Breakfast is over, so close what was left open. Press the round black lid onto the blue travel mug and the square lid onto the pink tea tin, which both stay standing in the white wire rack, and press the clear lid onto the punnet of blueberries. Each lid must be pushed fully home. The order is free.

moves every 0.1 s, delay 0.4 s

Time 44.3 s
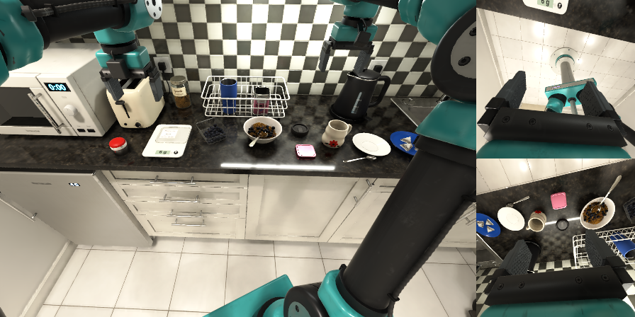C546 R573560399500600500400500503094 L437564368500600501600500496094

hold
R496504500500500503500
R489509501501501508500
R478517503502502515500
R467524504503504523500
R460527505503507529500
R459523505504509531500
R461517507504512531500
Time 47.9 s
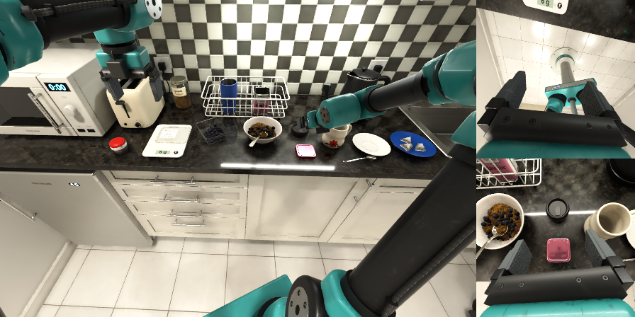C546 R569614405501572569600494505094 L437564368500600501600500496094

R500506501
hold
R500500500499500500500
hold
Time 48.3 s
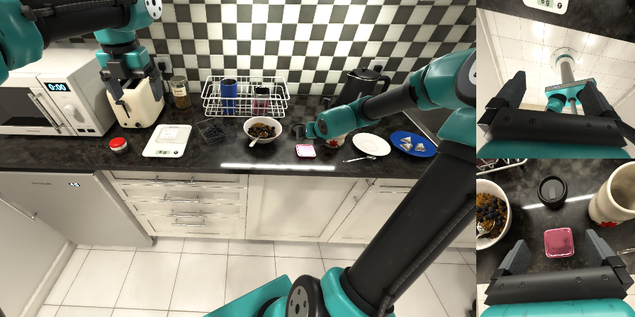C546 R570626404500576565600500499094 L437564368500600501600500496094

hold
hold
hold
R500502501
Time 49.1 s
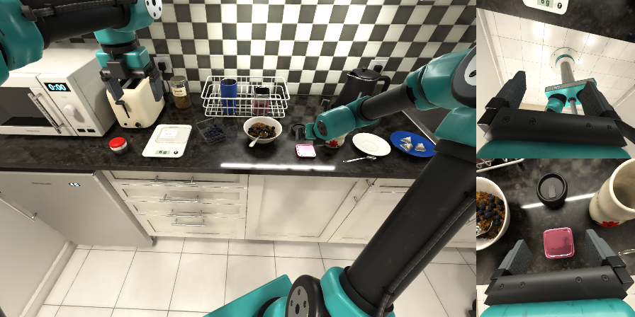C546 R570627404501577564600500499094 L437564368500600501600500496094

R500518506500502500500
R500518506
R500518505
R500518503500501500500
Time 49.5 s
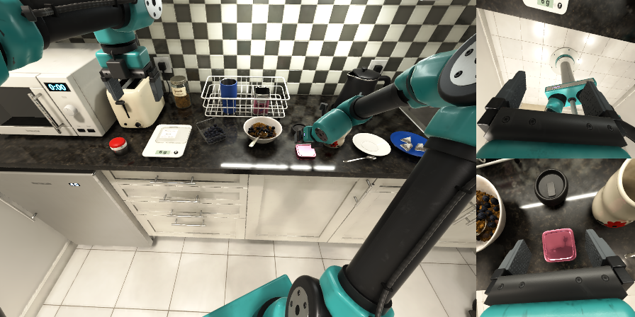C546 R570632405501577564600500498094 L437564368500600501600500496094

R499517501
R500512500
R500508501
hold
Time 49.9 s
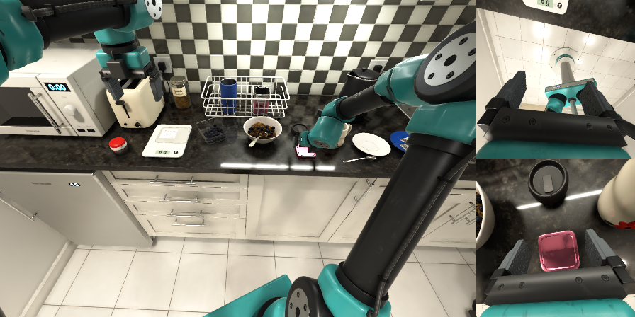C546 R569640408502577564600500497094 L437564368500600501600500496094

R500501500
hold
hold
hold
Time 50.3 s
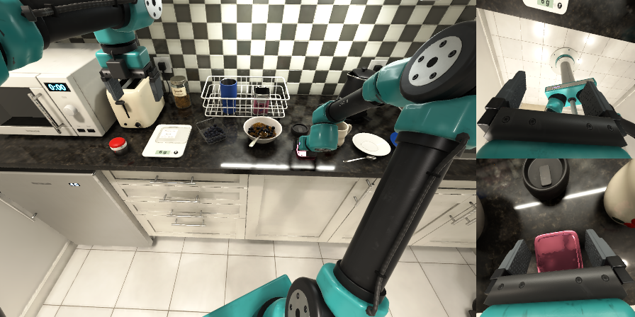C546 R569645408502577564600501496094 L437564368500600501600500496094

R500500500500500500460
R500500500500500500460
R500500500500500500460
R500500500500500500460
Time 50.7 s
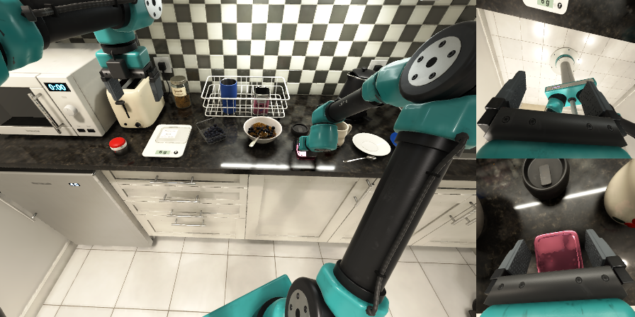C546 R569645408502577564600500496094 L437564368500600501600500496094

R500500500500500500490
R500500500500500500490
R500500500500500500490
hold
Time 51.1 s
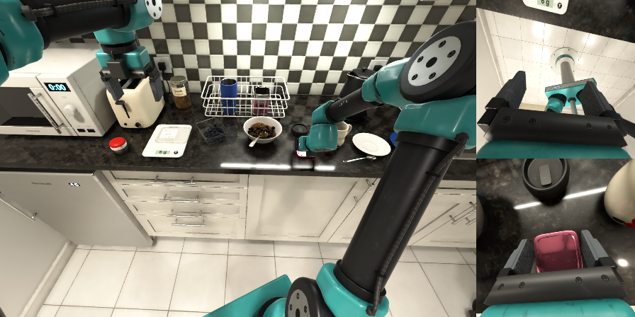C546 R569645408502577564600500496081 L437564368500600501600500496094

R500498499
R500493499
R500488500
R500484501
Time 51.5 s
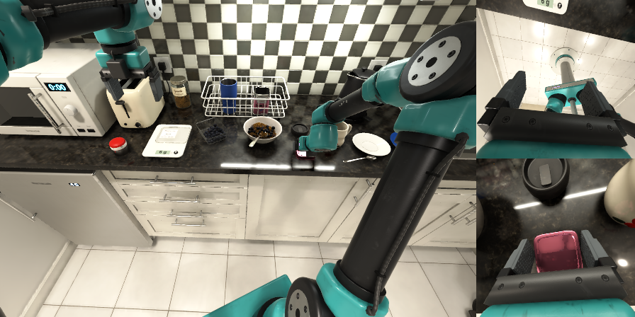C546 R569645408502577564600500496080 L437564368500600501600500496094

R500481501
R500479501
R500478502
R500475502
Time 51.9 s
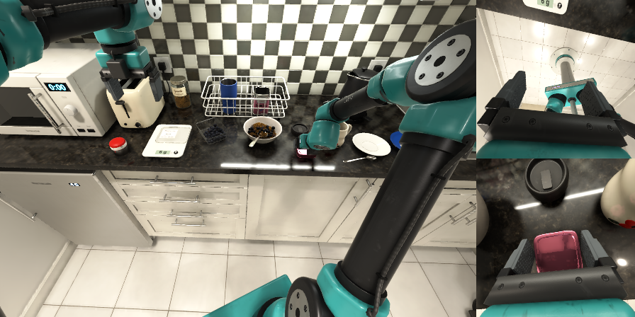C546 R569641408502577564600500496080 L437564368500600501600500496094

R500472503
R499468505
R498464510
R494465521
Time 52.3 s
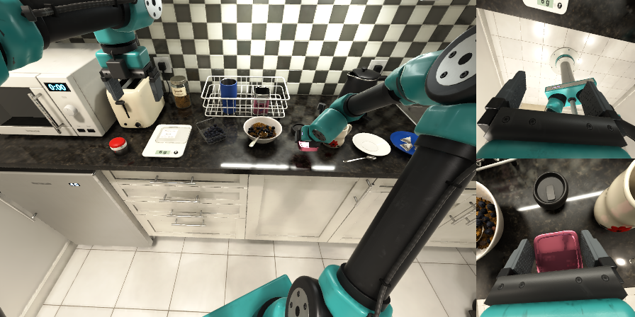C546 R569632408503577564600500496080 L437564368500600501600500496094

R489469533500499500500
R482477543
R477481549
R472483552
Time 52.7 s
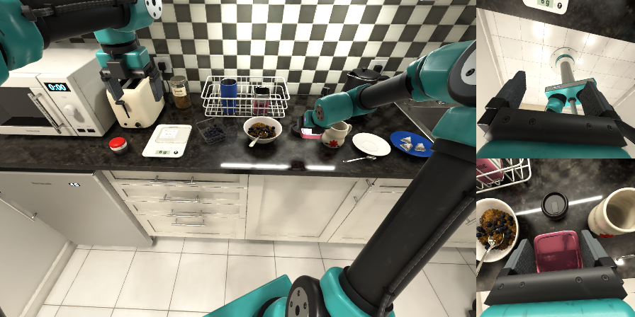C546 R569617412502577564600500496080 L437564368500600501600500496094

R470483548
R466482546
R463481543
R461482538
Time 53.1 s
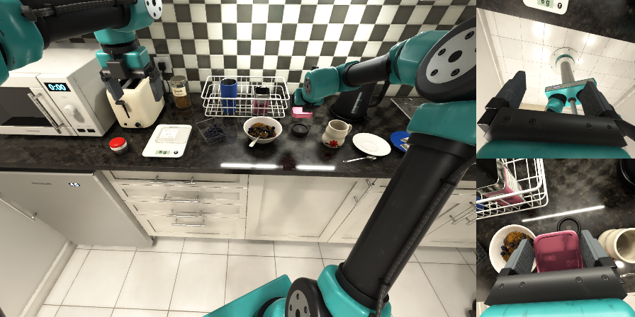C546 R560607431502577563600500497080 L437564368500600501600500496094

R463484532
R471488524
R483493514
R492496506
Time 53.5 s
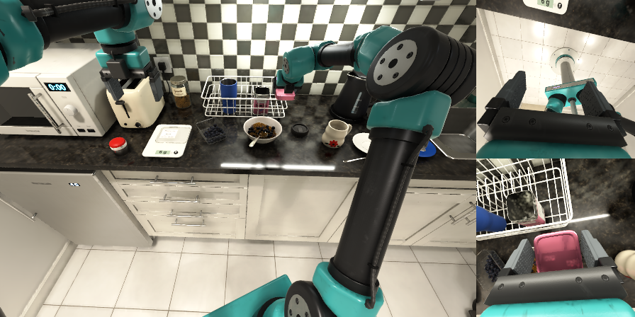C546 R545599451502577563600500497080 L437564368500600501600500496094

R497499501500500501500
hold
hold
hold
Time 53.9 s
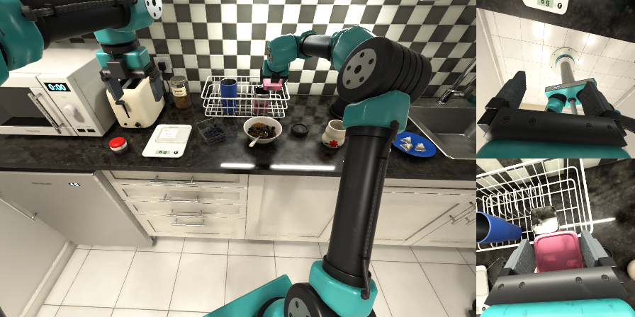C546 R534594460502577564600500497080 L437564368500600501600500496094

hold
R498504508502501501500
R496508517504501503500
R492515528506500505500
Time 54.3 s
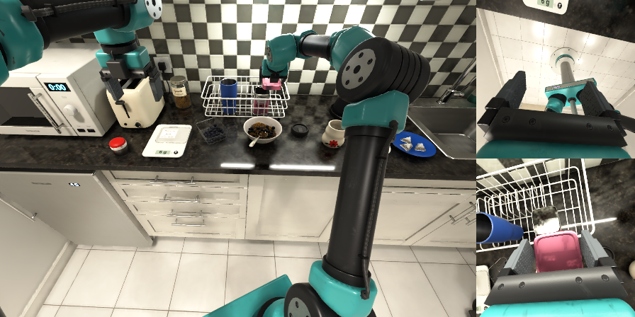C546 R534594460501577564600501497080 L437564368500600501600500496094

R490519536507500507500
R491521535507500506500
R494517526506500504500
R496513516504500503500
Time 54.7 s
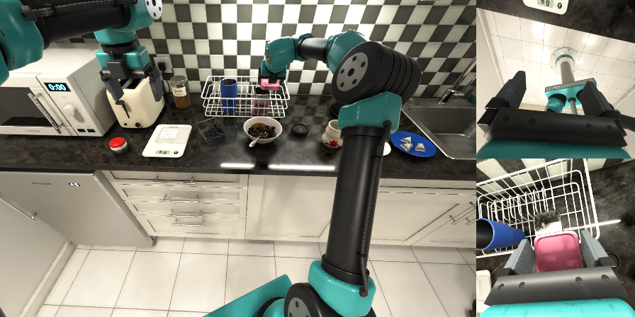C546 R532597465500575567600504496080 L437564368500600501600500496094

R499509507
R500507502
R500508501
R500507501
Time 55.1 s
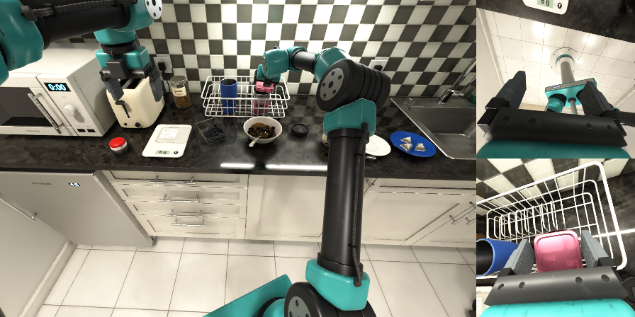C546 R529605478494568573599512497080 L437564368500600501600500496094

R499506501
R495504504
R493502508499500499500
R494503507496500496500
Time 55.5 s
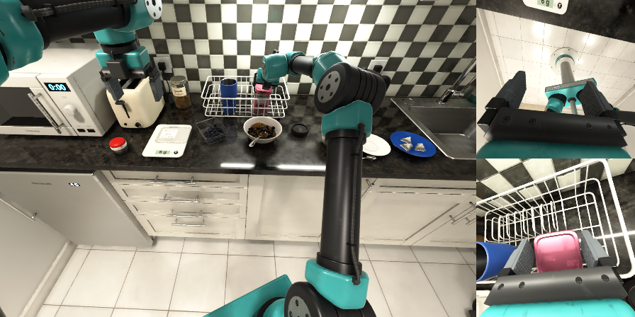C546 R529608479493568573599513497080 L437564368500600501600500496094

R497504504494500494500
R498506502492500493500
R499506501492501493500
R501506499495500495500
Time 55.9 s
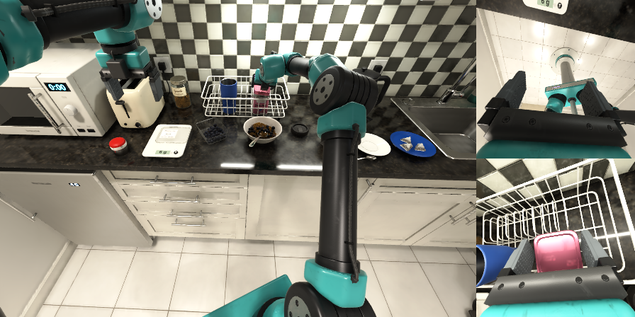C546 R527610481494569572599512497080 L437564368500600501600500496094

R502503497
R502502497
hold
hold
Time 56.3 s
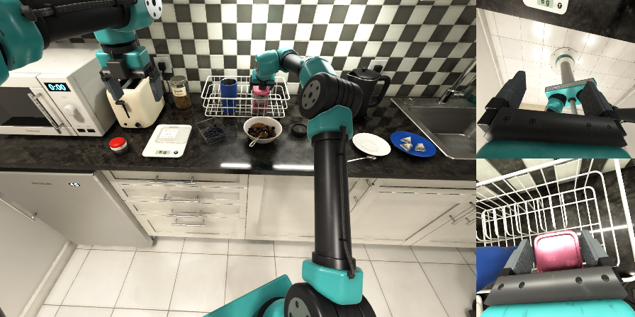C546 R526612482502577564600501496080 L437564368500600501600500496094

hold
hold
R500504500
R500509500
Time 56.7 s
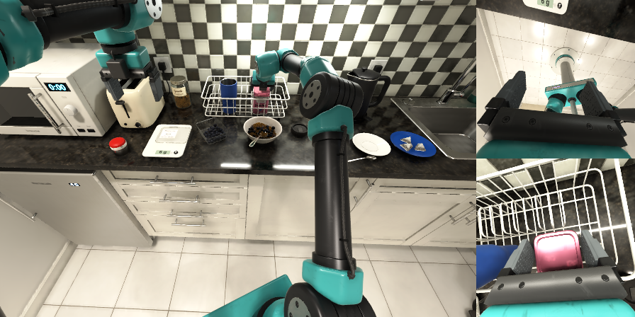C546 R527613481502577564600500496080 L437564368500600501600500496094

R500511500
R500515500
R500518500
R500521500
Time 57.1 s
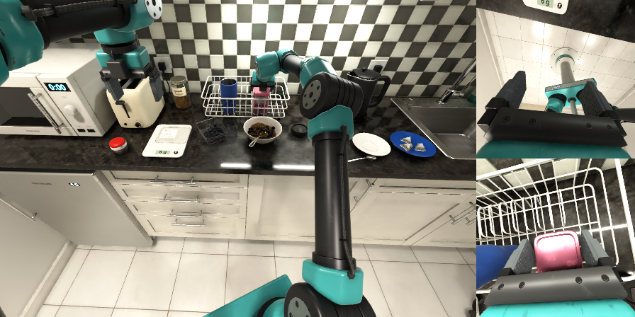C546 R527614481502577564600500496080 L437564368500600501600500496094

R500522500
R500523500
hold
R500522500
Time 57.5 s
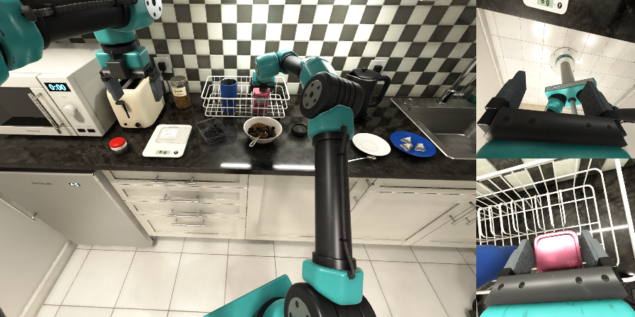C546 R527614481502576565600500496081 L437564368500600501600500496094

R500516500
R500511500
R500507500
R501505500
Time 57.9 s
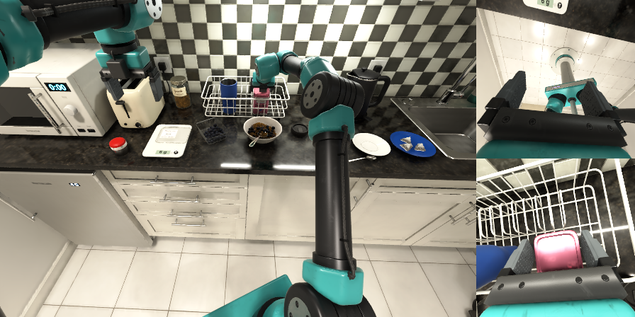C546 R527614481502575566600501496080 L437564368500600501600500496094

R501504500
hold
hold
hold
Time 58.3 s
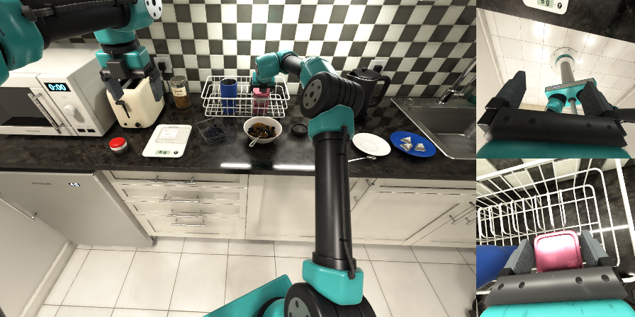C546 R526614481502576565600501496080 L437564368500600501600500496094

R500503500498500500513
R500502500
R500499500
R500495499
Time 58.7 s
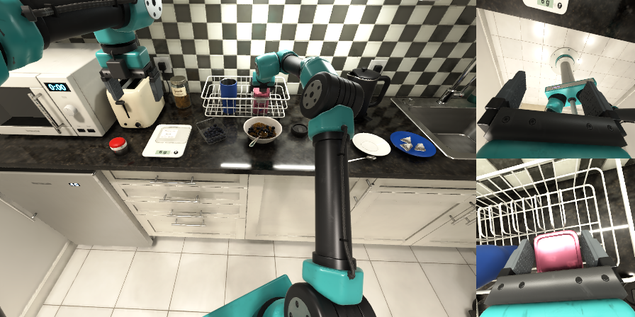C546 R527614481502576565600501496080 L437564368500600501600500496094

R500491495
R500485489
R499480479
R498479469
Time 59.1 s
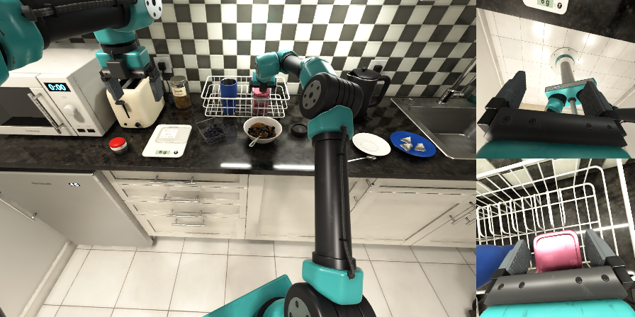C546 R527614481502577564600501496093 L437564368500600501600500496094

R500480459500501500500
R504486455
R517494460501503499500
R530502469501504499500
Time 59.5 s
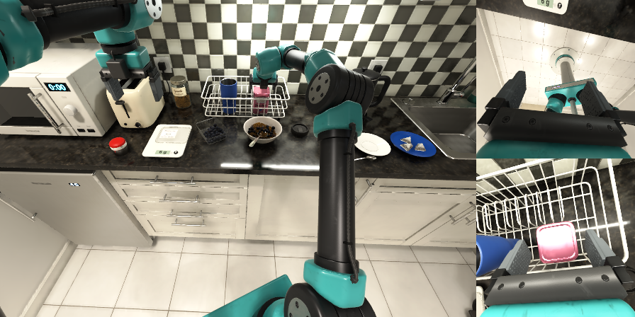C546 R526608474502577564600501496093 L437564368500600501600500496094

R543510476501506499500
R552515480501507499500
R554518480501507500500
R553517478502507500500
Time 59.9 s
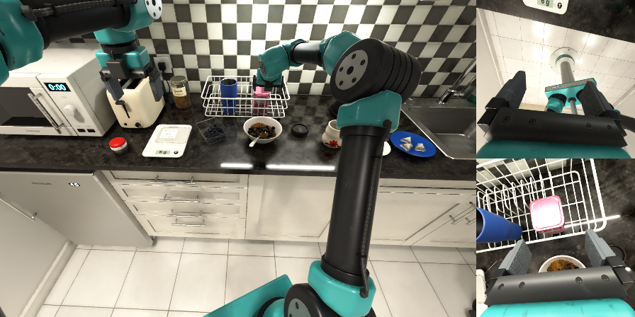C546 R531603457505576565600500493093 L437564368500600501600500496094

R549519476502506499500
R544522476501505500500
R532526483500504500500
R520530490500503500500
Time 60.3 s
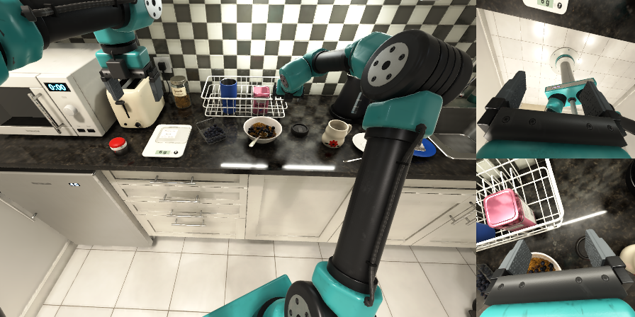C546 R553609447511575566599500483093 L437564368500600501600500496094

R509527497
R503518501
R500509501
R500503500
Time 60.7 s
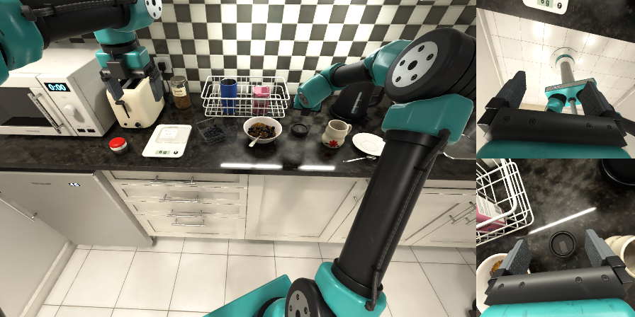C546 R570619439516573566597500476093 L437564368500600501600500496094

hold
hold
hold
R500504503
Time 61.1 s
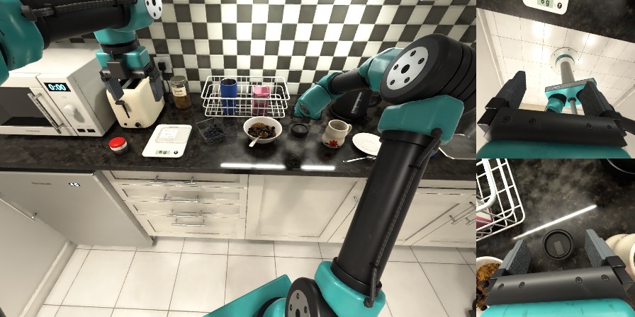C546 R571626439516573566597500476093 L437564368500600501600500496094

R500510506
R501518509
R501523510
R501524508
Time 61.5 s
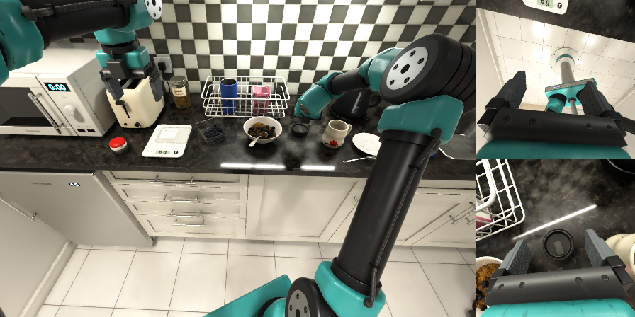C546 R571627439517573566597500476093 L437564368500600501600500496094

R501522505
R500519502
R500516500
R500511500
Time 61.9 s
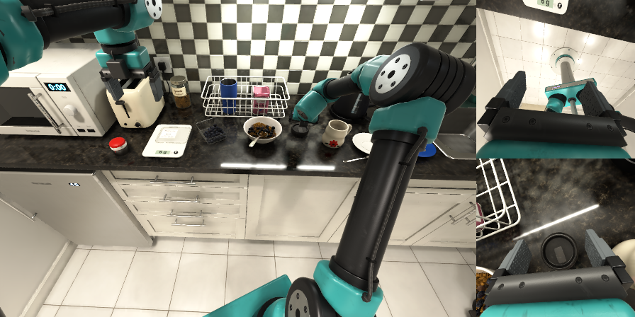C546 R571635443516574566597500476093 L437564368500600501600500496094

R500507500
R500503500
hold
hold
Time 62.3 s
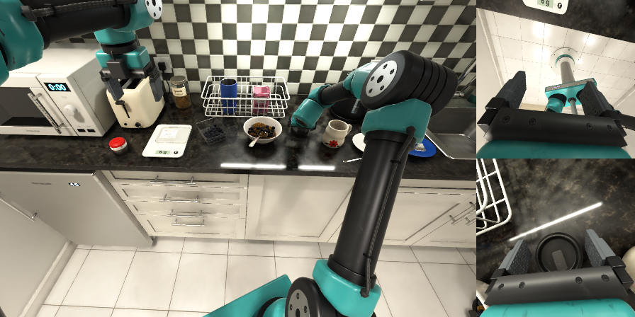C546 R572643443516573566597500476093 L437564368500600501600500496094

hold
hold
R500500500500500500460
R500500500500500500460
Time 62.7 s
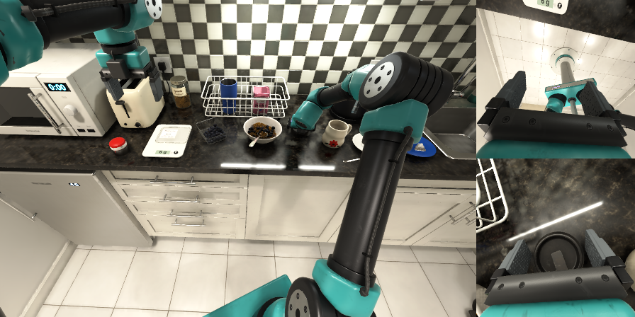C546 R572644443516573566597500476093 L437564368500600501600500496094

R500500500500500500460
R500500500500500500460
R500500500500500500490
R500500500500500500490
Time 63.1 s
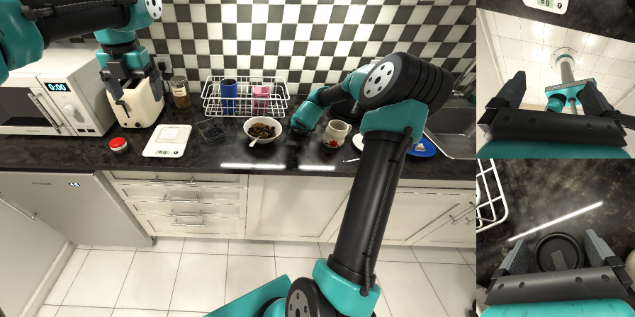C546 R572644443516573566597500476088 L437564368500600501600500496094

R500500500500500500490
hold
R500499500
R500498500
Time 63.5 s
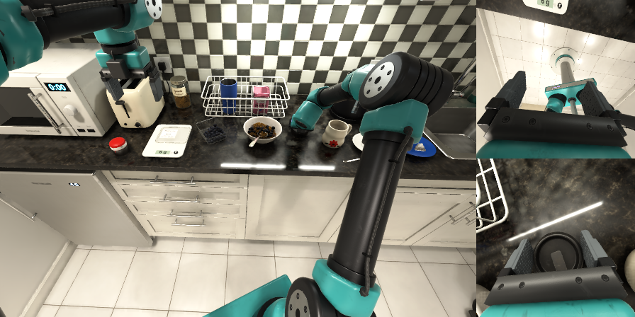C546 R572644443516573566597500476080 L437564368500600501600500496094

R500495500
R500487500
R500477501
R500465502
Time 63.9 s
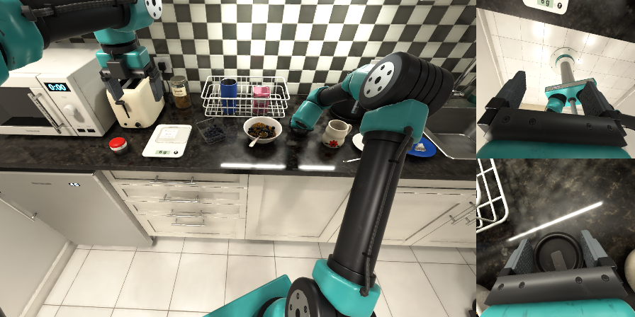C546 R572644443516573566597500476080 L437564368500600501600500496094

R500455504
R498450506500499500500
R493450509500498500500
R481459513500496500500
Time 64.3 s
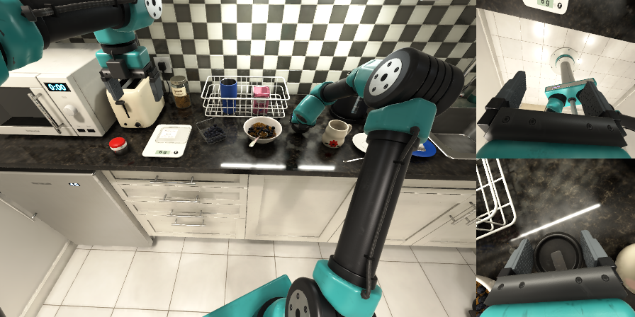C546 R572636444517573566597500475080 L437564368500600501600500496094

R468467517500494500500
R456474521500492500500
R448478521500490500500
R445479519500489500500
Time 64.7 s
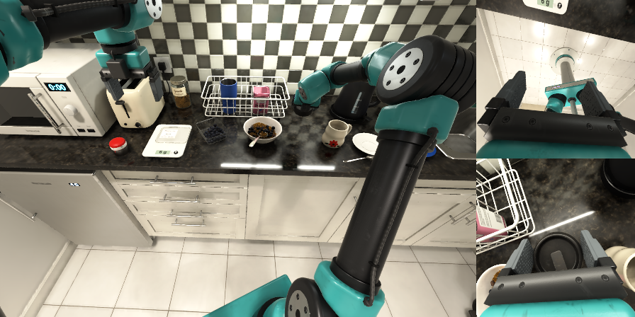C546 R570615447516574566597500477080 L437564368500600501600500496094

R444478517500489500500
R444479514500489500500
R443479511500489500500
R443478508500488501500
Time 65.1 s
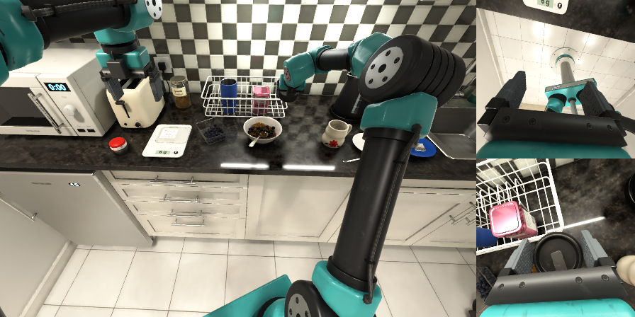C546 R550604455507574567600499490080 L437564368500600501600500496094

R444478505500488501500
R446478502501489501500
R451481501501490501500
R464486500500492501500
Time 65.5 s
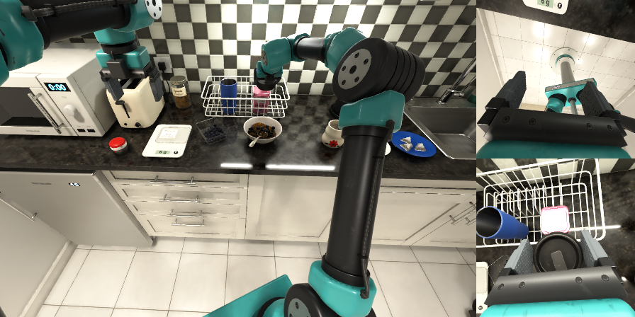C546 R524594461496574567600499507080 L437564368500600501600500496094

R477492500500495500500
R490495500501497500500
hold
hold
